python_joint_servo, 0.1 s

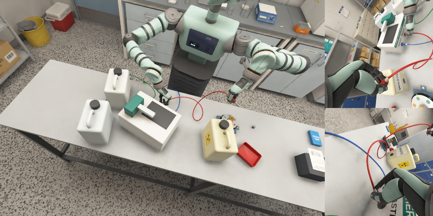R joints 73 46 -60 96 99 -63 -16, 532 -40 56, 29 -1 -96, 3 100 0, 2, tips 13 29 104, 13 49 105, 5 37 62. L joints 101 83 -64 107 123 -98 47, 493 265 282, -3 25 -97, -87 47 14, 10, tips 13 -27 105, 21 -49 106, 6 -50 105. Torso joints 250. Base. Camera 1042 106 853, -51 -15 -85, -43 89 11
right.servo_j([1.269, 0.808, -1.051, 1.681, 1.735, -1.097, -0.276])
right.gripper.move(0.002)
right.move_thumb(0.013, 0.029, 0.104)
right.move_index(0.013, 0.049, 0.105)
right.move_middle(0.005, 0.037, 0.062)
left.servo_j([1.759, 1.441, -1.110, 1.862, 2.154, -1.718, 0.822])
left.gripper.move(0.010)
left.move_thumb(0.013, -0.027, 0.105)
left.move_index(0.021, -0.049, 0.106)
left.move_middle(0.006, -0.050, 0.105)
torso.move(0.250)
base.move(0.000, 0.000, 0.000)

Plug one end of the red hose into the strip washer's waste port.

right.gripper.move(0.001)
right.move_thumb(0.013, 0.032, 0.105)
right.move_index(0.013, 0.053, 0.105)
right.move_middle(0.005, 0.037, 0.063)
left.gripper.move(0.000)
left.move_thumb(0.015, -0.041, 0.100)
left.move_index(0.019, -0.039, 0.103)
left.move_middle(0.005, -0.045, 0.103)
